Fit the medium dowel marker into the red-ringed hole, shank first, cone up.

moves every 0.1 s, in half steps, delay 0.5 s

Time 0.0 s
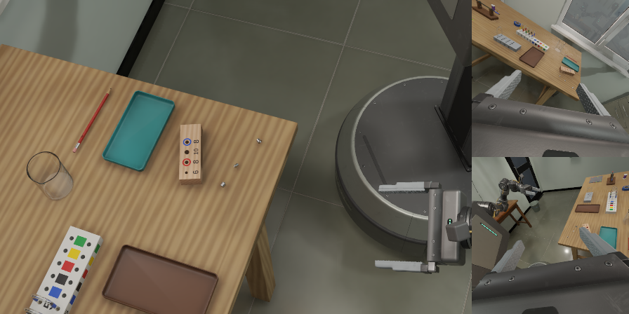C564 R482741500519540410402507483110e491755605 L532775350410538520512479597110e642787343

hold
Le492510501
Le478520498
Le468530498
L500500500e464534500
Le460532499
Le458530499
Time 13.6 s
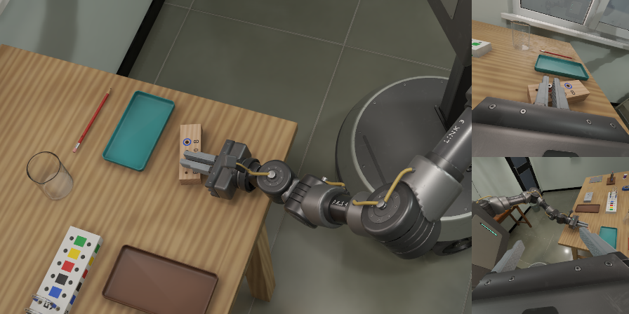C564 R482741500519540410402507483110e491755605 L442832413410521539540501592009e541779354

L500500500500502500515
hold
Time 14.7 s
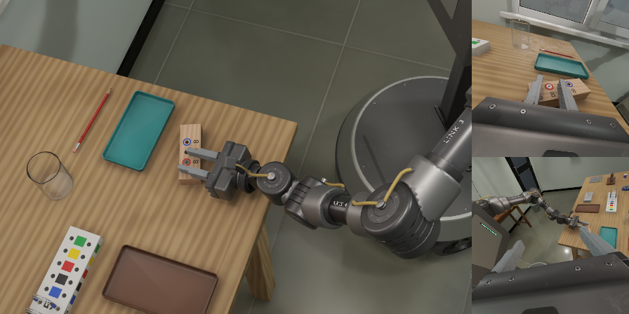C564 R482741500519540410402507483110e491755605 L442833413411522539540501591045e541778353

L540452483485500469500
L527466486488500476500
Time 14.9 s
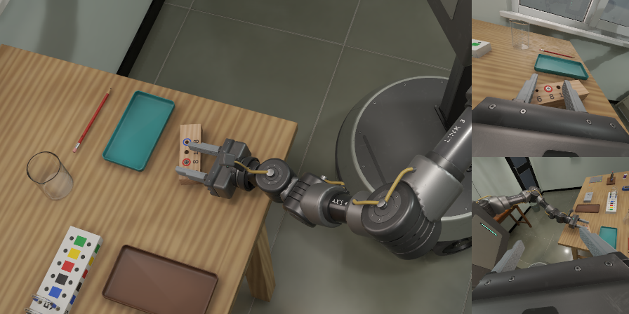C564 R482741500519540410402507483110e491755605 L442830413411524539540501591050e541776352

L514484492493500484500
L505494497
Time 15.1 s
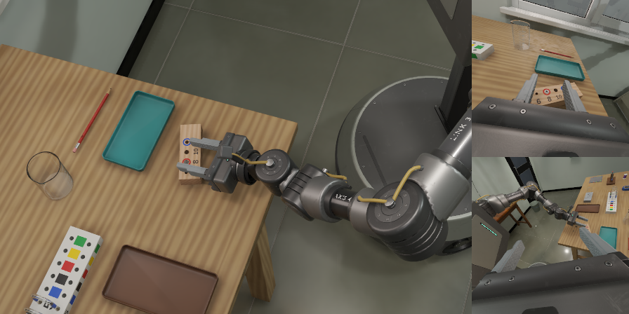C564 R482741500519540410402507483110e491755605 L445824412414533538540501591050e543766348

hold
hold
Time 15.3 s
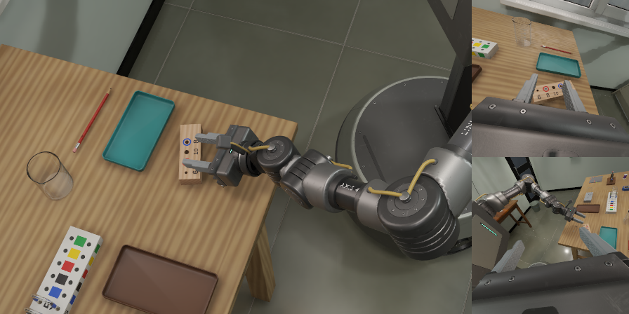C564 R482741500519540410402507483110e491755605 L449817410418545536541501591050e545754346

hold
hold
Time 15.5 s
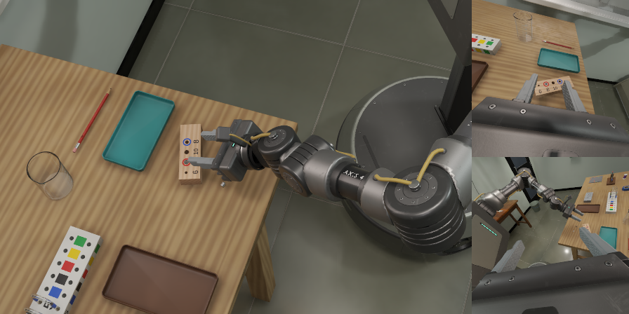C564 R482741500519540410402507483110e491755605 L452813409422553534541501591050e546746346

hold
hold
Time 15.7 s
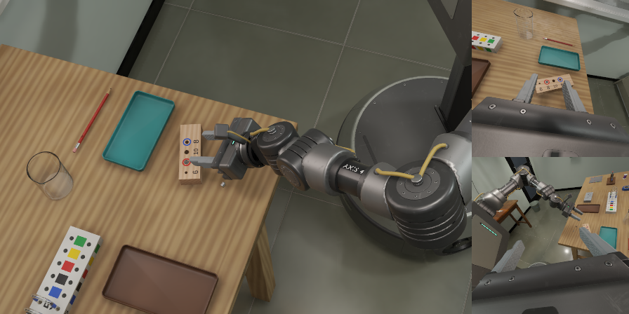C564 R482741500519540410402507483110e491755605 L453812409424556533541501591050e546743346

hold
hold
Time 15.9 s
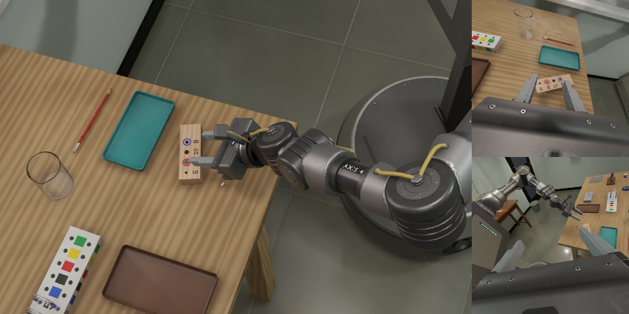C564 R482741500519540410402507483110e491755605 L453812408424556533541501591050e546743346

hold
hold
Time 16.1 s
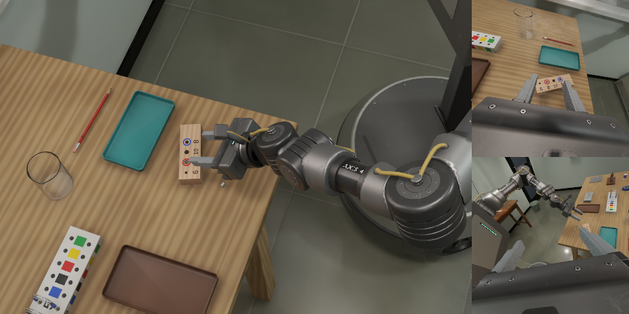C564 R482741500519540410402507483110e491755605 L453812409424556533541501591050e546743346

hold
hold
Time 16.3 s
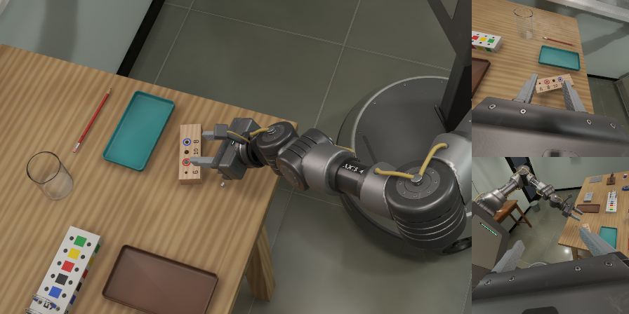C564 R482741500519540410402507483110e491755605 L453812409424556533541501591050e546743346

hold
hold
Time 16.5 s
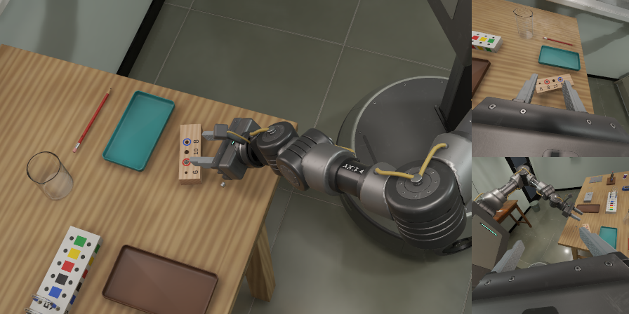C564 R482741500519540410402507483110e491755605 L453812409424556533541501591050e546743346

done
